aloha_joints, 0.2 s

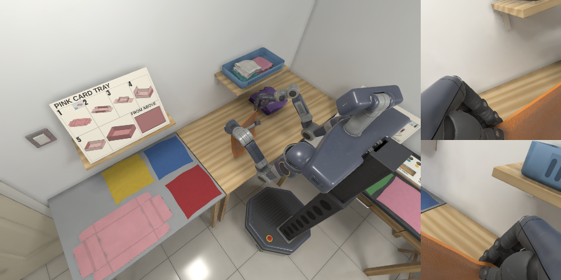R joints 9 34 -19 103 36 -84 11, 527 -31 253, 3 45 -89, 92 34 20, 0, tips 15 41 125, 22 53 126, 3 51 125, -13 46 121, -28 49 109. L joints -9 24 27 123 22 -100 -1, 474 186 253, 20 -37 -91, -98 -2 -20, 0, tips 15 -38 126, 22 -51 126, 4 -50 126, -12 -47 121, -28 -49 109. Torso joints 584. Base. Camera -64 766 1225, 47 -35 -81, -57 -82 2
[-0.150, 0.413, 0.470, 2.145, 0.384, -1.751, -0.020, 0.00, 0.015, -0.038, 0.126, 0.022, -0.051, 0.126, 0.004, -0.050, 0.126, -0.012, -0.047, 0.121, -0.028, -0.049, 0.109, 0.155, 0.596, -0.336, 1.798, 0.626, -1.469, 0.199, 0.00, 0.015, 0.041, 0.125, 0.022, 0.053, 0.126, 0.003, 0.051, 0.125, -0.013, 0.046, 0.121, -0.028, 0.049, 0.109, 0.584, 0.000, 0.000, 0.000]

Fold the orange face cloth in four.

[-0.140, 0.435, 0.465, 2.072, 0.376, -1.701, -0.047, 0.00, 0.017, -0.061, 0.117, 0.020, -0.037, 0.121, 0.005, -0.044, 0.123, -0.012, -0.047, 0.121, -0.028, -0.050, 0.109, 0.139, 0.623, -0.334, 1.720, 0.626, -1.419, 0.179, 0.00, 0.017, 0.060, 0.118, 0.020, 0.040, 0.121, 0.004, 0.046, 0.123, -0.013, 0.046, 0.121, -0.028, 0.049, 0.109, 0.584, 0.000, 0.000, 0.000]
